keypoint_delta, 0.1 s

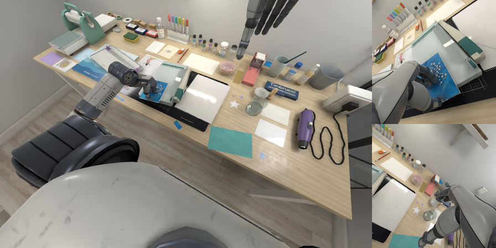R 147 171 312, 0 100 0, 48 0 88, 96, tips 15 -12 123, 21 106 124, 4 106 125, -13 107 122, -28 104 102. L -177 496 427, -1 100 -6, -29 -6 -96, 32, tips 15 -23 125, 21 -71 125, 4 -70 125, -12 -70 122, -27 -73 109. Camera 1318, 0 89 46, 100 0 0

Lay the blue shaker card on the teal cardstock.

R500500500 L495502483501500502499500493t500500500i500501500m500500499r500500500l500500500
